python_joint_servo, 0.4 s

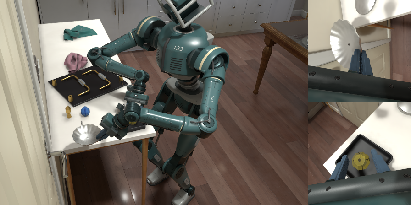R joints 66 27 -99 133 -159 82 80, 354 8 51, 57 34 -75, 50 -86 -1, 55. L joints 62 35 -57 89 -110 62 -95, 601 100 126, 44 -50 -74, -49 56 -67, 4. Torso joints 376. Base. Camera 1119 964 1066, -55 -58 -60, -75 67 4
right.servo_j([1.154, 0.476, -1.724, 2.324, -2.782, 1.426, 1.401])
right.gripper.move(0.055)
left.servo_j([1.080, 0.618, -0.999, 1.553, -1.920, 1.085, -1.662])
left.gripper.move(0.004)
torso.move(0.376)
base.move(0.000, 0.000, 0.000)

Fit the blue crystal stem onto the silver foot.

right.servo_j([1.231, 0.636, -1.632, 2.366, -2.656, 1.432, 1.405])
right.gripper.move(0.062)
left.servo_j([1.078, 0.620, -0.997, 1.557, -1.920, 1.082, -1.661])
left.gripper.move(0.000)
